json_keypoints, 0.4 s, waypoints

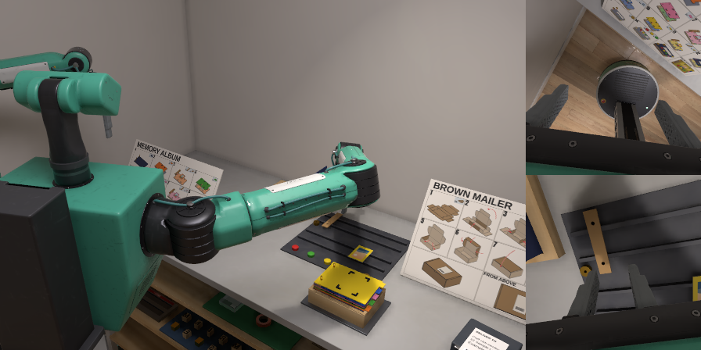R 690 -521 94, 10 10 -99, -45 -88 -14, 38. L 454 211 394, 0 0 -100, 0 -100 0, 110. Base. Camera -703 -574 893, 87 20 -44, 22 -98 0
{"right": {"points": [677.2, -533.2, 213.1, 702.4, -495.7, 98.3, 676.6, -546.5, 90.4]}, "left": {"points": [454.5, 211.1, 513.9, 454.3, 146.2, 393.8, 454.2, 276.2, 394.0]}, "base": [0.0, 0.0, 0.000]}

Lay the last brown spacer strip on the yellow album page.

{"right": {"points": [724.3, -503.8, 189.0, 737.9, -477.0, 69.3, 713.3, -529.1, 68.8]}, "left": {"points": [453.8, 211.4, 514.1, 453.7, 146.3, 394.2, 453.6, 276.3, 394.1]}, "base": [-0.1, 0.4, 0.000]}
